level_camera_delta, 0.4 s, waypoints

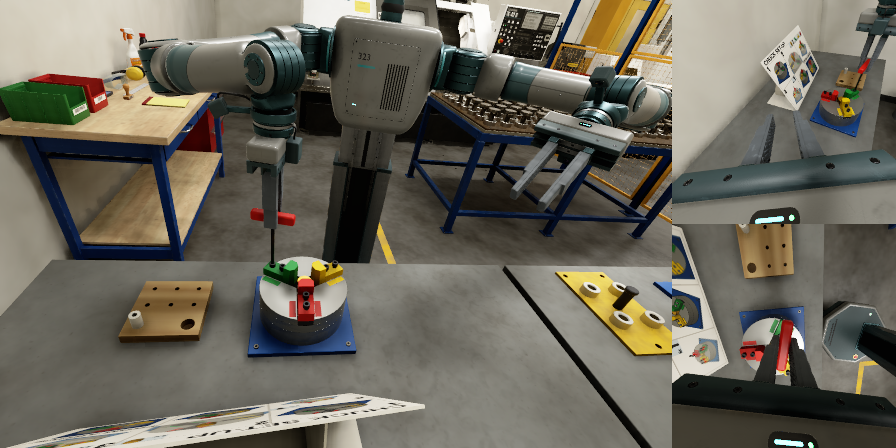R -79 342 508, 0 100 0, 12 0 99, 17. L 343 215 457, -63 54 -55, -66 0 75, 32. Base. Camera 567, 7 56 83, 99 -12 0

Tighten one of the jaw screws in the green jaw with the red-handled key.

R500491500500423500483 L500499501500500500500 B500500500
